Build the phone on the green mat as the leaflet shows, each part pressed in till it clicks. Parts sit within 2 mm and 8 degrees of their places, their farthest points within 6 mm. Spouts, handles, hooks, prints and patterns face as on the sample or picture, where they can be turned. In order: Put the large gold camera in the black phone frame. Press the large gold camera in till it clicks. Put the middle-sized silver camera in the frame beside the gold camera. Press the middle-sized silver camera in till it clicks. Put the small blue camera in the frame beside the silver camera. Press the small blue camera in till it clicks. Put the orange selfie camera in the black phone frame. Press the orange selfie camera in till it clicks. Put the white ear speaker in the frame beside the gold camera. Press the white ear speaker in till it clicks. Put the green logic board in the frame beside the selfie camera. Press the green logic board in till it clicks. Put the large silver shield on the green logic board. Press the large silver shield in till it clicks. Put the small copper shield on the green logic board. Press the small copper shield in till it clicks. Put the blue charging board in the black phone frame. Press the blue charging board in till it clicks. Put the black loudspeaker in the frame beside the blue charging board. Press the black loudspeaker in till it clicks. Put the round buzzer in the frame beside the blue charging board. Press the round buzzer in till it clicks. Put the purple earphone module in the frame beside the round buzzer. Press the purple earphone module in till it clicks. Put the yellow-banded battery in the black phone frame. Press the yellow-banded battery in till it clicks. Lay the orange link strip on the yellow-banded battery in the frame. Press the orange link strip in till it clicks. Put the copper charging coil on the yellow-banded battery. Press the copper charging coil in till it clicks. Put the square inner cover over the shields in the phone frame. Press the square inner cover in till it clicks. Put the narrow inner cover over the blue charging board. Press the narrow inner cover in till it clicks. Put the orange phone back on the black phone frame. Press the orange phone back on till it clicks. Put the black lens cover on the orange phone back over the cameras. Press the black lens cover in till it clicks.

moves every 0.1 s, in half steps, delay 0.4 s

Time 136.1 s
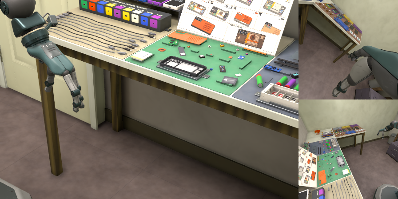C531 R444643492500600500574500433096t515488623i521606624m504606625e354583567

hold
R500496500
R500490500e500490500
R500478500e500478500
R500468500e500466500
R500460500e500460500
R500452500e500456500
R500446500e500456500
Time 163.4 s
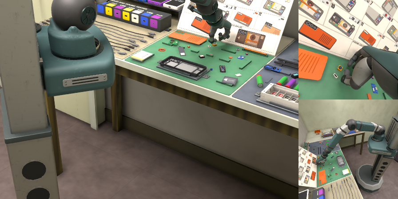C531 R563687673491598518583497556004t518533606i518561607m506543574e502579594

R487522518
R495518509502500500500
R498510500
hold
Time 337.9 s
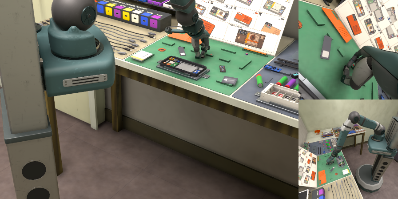C531 R546692649516599495549497587003t518533606i519557607m506544566e497565590

Rt500504501i501496501
Rt500501500i500501500
R502500498i500503500
R505500495500502500500i499504500
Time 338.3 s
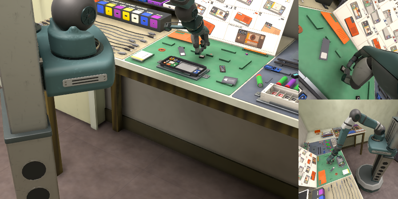C531 R545688648515599495549497587000t518536606i519555608m507543571e496561589

R507500493t500492500i499509499
R507500493500504502500
hold
hold
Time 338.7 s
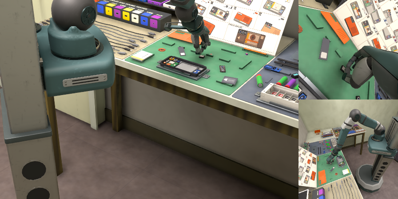C531 R546688648515599494549497587000t518538606i519556608m506544574e496561589

R500502500
hold
hold
R499506506497492494500
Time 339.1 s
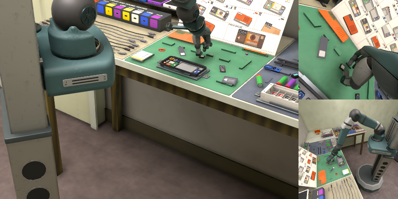C531 R547688646514599494551498586009t518530606i518564607m506544574e497561588

R494514513494482489500
R494520513494484489500
R497520507497492494500
R500514502
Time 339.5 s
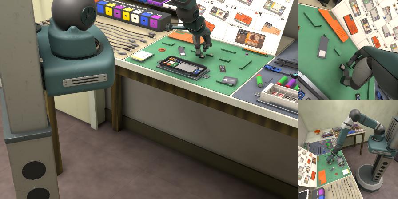C531 R547688647515599494551498586009t518530607i518564607m506544574e497561588

R500506500
hold
hold
Rt500502500i500498500
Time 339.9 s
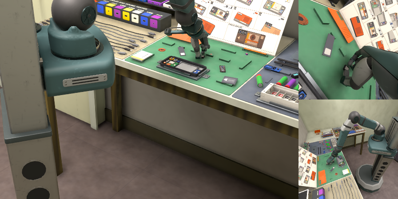C531 R546692648521598493542498591009t518530607i518564607m506544574e497564590

Rt500505500i500496501
Ri500496501
Ri501495500
Rt500498499i500499499
Rt500500498i500497498m500499498
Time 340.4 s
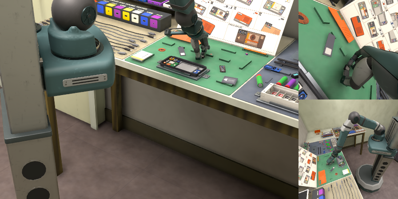C531 R546693649521598493542498591008t518531607i518563608m506544574e497565591

Rt500502498i500497498m500500497
Ri501497499m500500497
Rt501504499m500500497
Rm500500497
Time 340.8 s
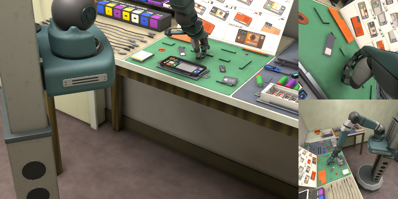C531 R546692649521598493542498591005t518532606i518560608m506544574e497565591

Ri500496498m500500497
Rm500500497
R500496500
R500490500m500500497
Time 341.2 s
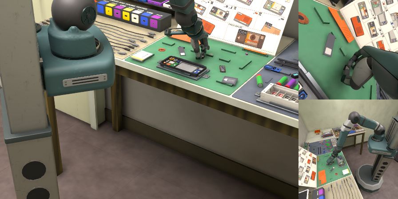C531 R546692648521598493542498591004t518533606i519560608m507544570e497565591

R497480496
R494472491
R495476493
hold
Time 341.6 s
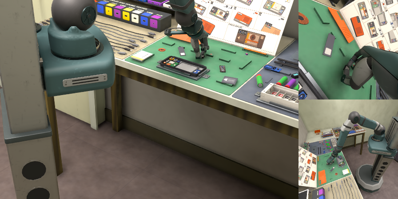C531 R546692649521598493542498591004t518532607i518560608m507544567e497565591

hold
hold
R498490474504504499500
R495482448510510496500
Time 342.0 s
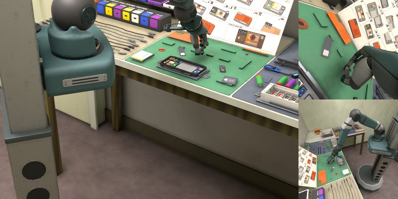C531 R545687647521598493542497591004t518532607i518560608m507544565e496561589

R493484422513514494500
R493492410517518493500
R492498404517520493500
R492502408517518493500
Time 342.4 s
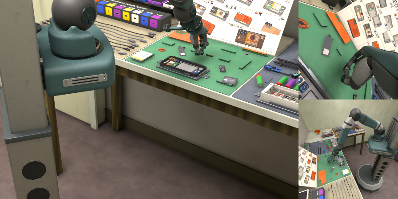C531 R545686644521598494544496590004t518532607i518560608m507544565e496559588

R494512432511514494500
R499520460506508497500
R501518482
hold
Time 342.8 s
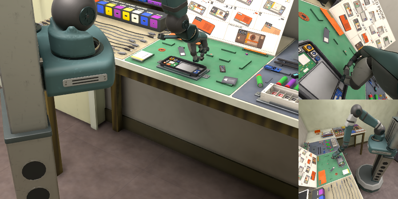C531 R543685626526596503555483582004t518532607i518560608m507544565e497554582

hold
hold
hold
hold
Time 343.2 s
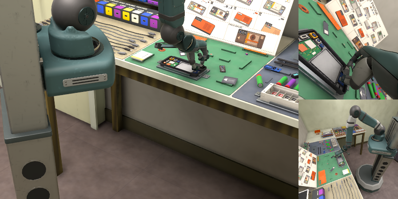C531 R542688619529596505558478578004t518532607i518560608m507544565e501556580

R502502500t499502499i500497499m500501500
R502506500i500498499m500500501
R502506500t499501499m500500502
R500504500m500500503
hold
Rm500500502
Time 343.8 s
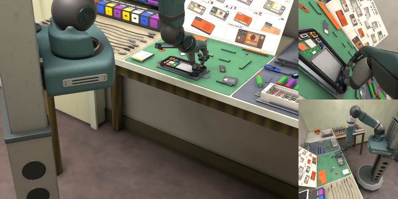C531 R542688619529596505558478578005t518532607i518560608m507544565e501556580

Rm500499502
Ri500499499
Rm500500501
Rt500500499i500499500m500501500
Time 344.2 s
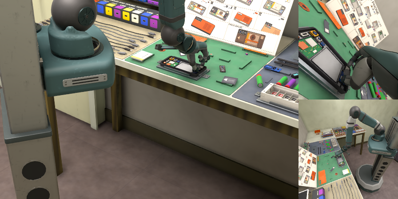C531 R542689619529596505558478578005t517533606i518560608m507544568e501557580

Rt500499500i500501500m500501499
Rt500497501i500503500
Rt500497501
Rt500499500m500499502
Rm500499504
R502494498m500500504
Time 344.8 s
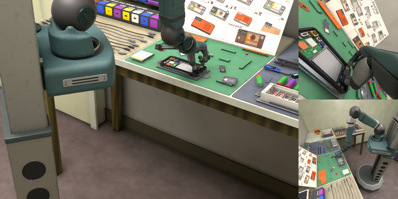C531 R542689619529596505558478578005t517532606i518560608m507544569e501557580

R502486500m500500503
R502474502
R503466504502502502500t500494500i499506500
R506462509503504504500t500492501i499507499m500500501
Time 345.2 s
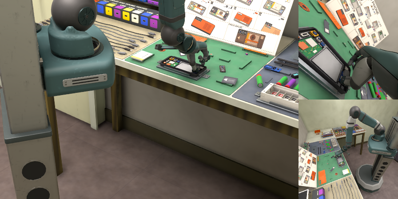C531 R542689619529596505558478578008t517530607i518563608m507543571e501557580

R510468512503504506500t499495500i499505500
R518476519505506505500t499491501i499509500
R522486523508510509500t499495500i499506500
R523494518513518514500t497489507i498512507
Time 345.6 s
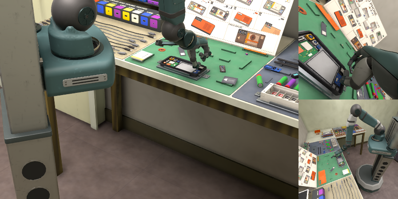C531 R543684619528596505559478578010t517529606i518565608m507543573e499553579

R524500512515522518500t499496501i499504501
R524506510515522516500t499493507i499510512
R520508513512516512500t500490512i500509513
R512506508507510507500t500489513
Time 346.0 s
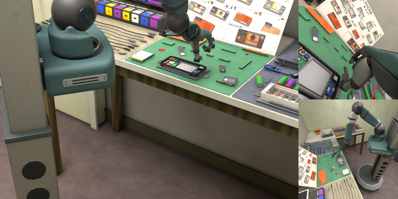C531 R546679623524597508563478574025t516519607i516575608m507543574e497550577

R504504501i500504504
Ri500502501
Rt502499501
hold
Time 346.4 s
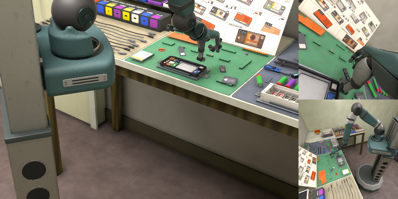C531 R550680626515598515576479562041t515510617i514588621m507543574e499552577

R500506500t499499500
R502516500
R502520500
R500522500
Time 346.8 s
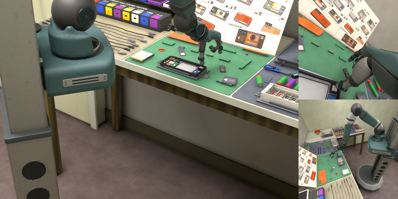C531 R551680626514598516577479560050t516503625i515592625m507543574e500553577

R498524498
R500528498
R500528500
hold
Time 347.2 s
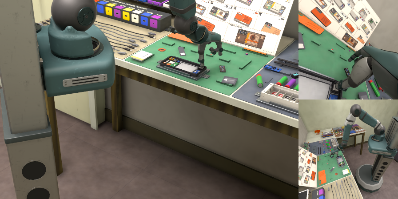C531 R551682626514598516577479560051t515501624i515592625m507543574e501554578

Rt501500500
hold
R502524498t502499500
R502506498
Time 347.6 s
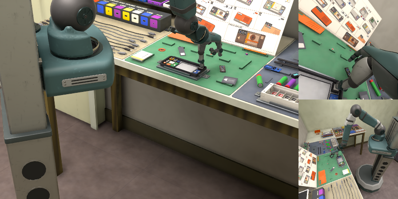C531 R551683626513598515577481560050t514502624i515592625m507543574e501555578

R503490504t502499501
R511482529501494494500
R518482558497488494500
R525492585493482495500
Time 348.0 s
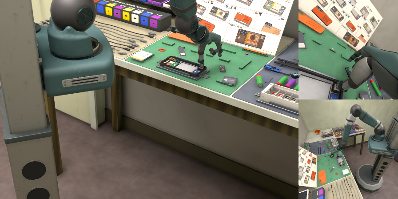C531 R551683627512598514577482561050t514503624i515592625m507543574e501555578

R529500599491480495500t499500500
R528500605489480496500
R527500601489482498500
R524508593491484497500
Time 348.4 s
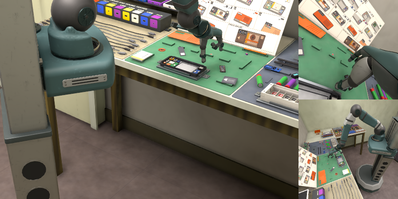C531 R554680635514598513573481565051t516501625i515592625m507543574e500554579

R521514576495488497500
R512510545497492496500
hold
hold
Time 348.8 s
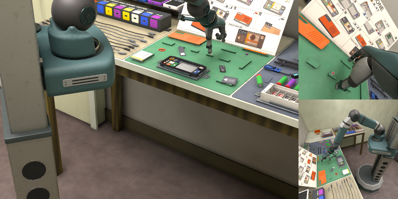C531 R560681655514599507563486576051t515502625i515592625m507543574e500562587

R498500500
hold
hold
R487510508500498500500
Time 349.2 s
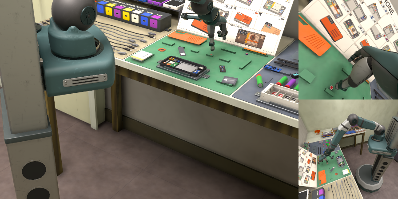C531 R562683663515599506559486579051t515502625i515592625m507543574e500569591

R474520517500496500500
R478524516500496500500
R493518505
R500510500
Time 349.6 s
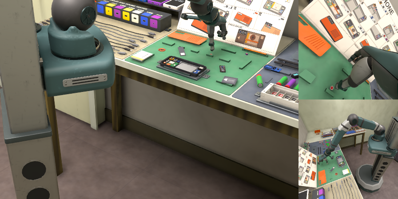C531 R562683663515599506559486579051t515502625i515592625m507543574e500569591

hold
hold
hold
R505500495
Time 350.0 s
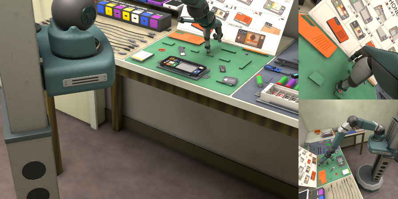C531 R559687666515599506557486581051t515502625i515592625m507543574e500572593

R511500492500502500500
R514500489500504500500
R516500487
R518498487500504500500
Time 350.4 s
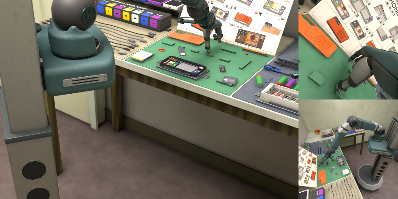C531 R559687666515599506557486581051t515502625i515592625m507543574e500572593

R518498487
R516500489500504500500
R514500489
R507496495
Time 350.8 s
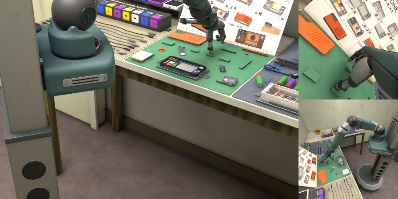C531 R562687663515599506559486580051t515502625i515592625m507543574e501572592

R500490500
R496480503
R498474500
R498480500
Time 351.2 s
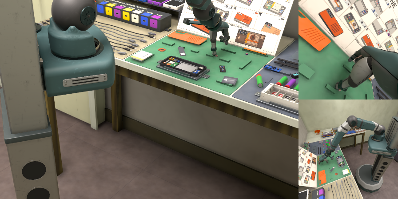C531 R565687661515599506561486578051t515502625i515592625m507543574e502573591

hold
hold
hold
R501500496498498500500t500504498i500491491
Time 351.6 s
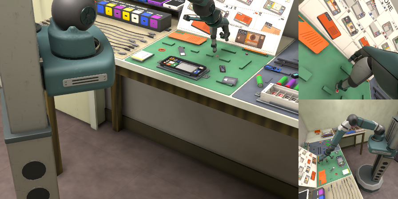C531 R564683662515599506561486578051t515502625i515592625m507543574e501570590

R501498492496498499500t501509491i501487483
R498498490496498499500t500511485i501489484
R498500488496498499500t501509485i502491491
R498500488494496499500t501510490i501490498
